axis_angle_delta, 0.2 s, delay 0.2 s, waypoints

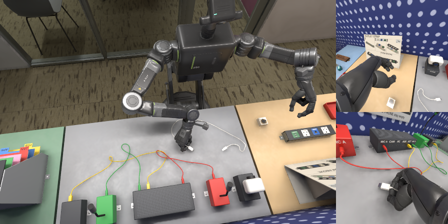R 482 -145 826, 26 22 -94, 66 -75 1, 0, tips 18 37 105, 20 52 107, 6 45 63, -10 41 57, -22 41 51. L 456 300 1135, 28 -33 -90, -77 -64 0, 23, tips 17 -47 122, 21 -85 126, 3 -85 125, -9 -33 67, -19 -34 60. Base. Camera 747 -310 1851, -44 8 -90, 14 99 2

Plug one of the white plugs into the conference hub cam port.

right position: 0.0 0.0 0.1; rotation: -0.68 -0.45 0.59 0.3; gripper: 0.1; thumb: 0.1 1.0 -0.5; index: 0.1 -1.0 -0.6; middle: 0.0 0.0 0.0; ring: 0.0 0.0 0.0; little: 0.1 -0.1 0.0
left position: 0.3 -0.9 -0.6; rotation: 0.52 0.20 -0.83 0.5; gripper: 2.4; thumb: 0.0 0.0 0.0; index: 0.0 0.0 0.1; middle: 0.0 -0.1 0.0; ring: 0.0 0.1 0.0; little: 0.0 0.0 0.0
base: 0.0 0.0 0.0
